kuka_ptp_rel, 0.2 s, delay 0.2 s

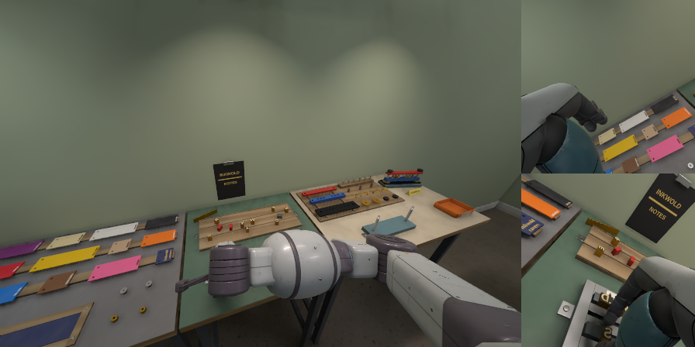R joints 73 37 -70 133 21 -106 86, 559 -48 41, 3 1 -100, 98 -19 3, 12, tips 21 35 153, 23 81 155, 8 55 90. L joints 122 77 -56 122 87 -97 43, 560 378 478, 0 0 -100, -100 0 0, 119, tips 22 14 152, 30 -130 154, 6 -130 154. Torso joints 461. Camera 211 -32 596, 82 -31 -48, -35 -94 0

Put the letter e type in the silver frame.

R: PTP_REL {A1 0.85, A2 -0.19, A3 0.48, A4 0.43, A5 1.09, A6 -0.94, A7 -0.03}
R: GRIP(12.5)
R: SET_thumb({thumb_x 0.1, thumb_y 0.3, thumb_z 1.1})
R: SET_middle({middle_x 0.0, middle_y -0.1, middle_z 1.3})
